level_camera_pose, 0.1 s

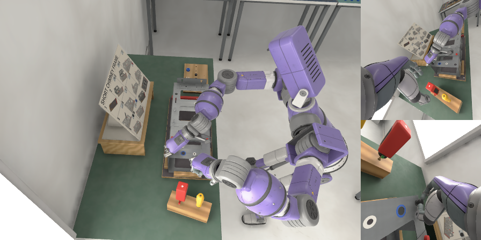R -15 1051 641, -29 93 24, -74 -6 -67, 5, tips 18 32 106, 18 60 108, 6 45 64, -10 42 57. L 105 819 411, 0 100 0, 64 0 -77, 60, tips 15 -9 124, 24 -84 125, 6 -84 125, -10 -40 66. Base. Camera 1211, 2 78 62, 100 -3 0
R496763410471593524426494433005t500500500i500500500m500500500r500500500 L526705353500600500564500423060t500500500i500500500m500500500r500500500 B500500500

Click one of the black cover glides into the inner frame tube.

R496764410471593524426495433000t501502498i501496498r500499501
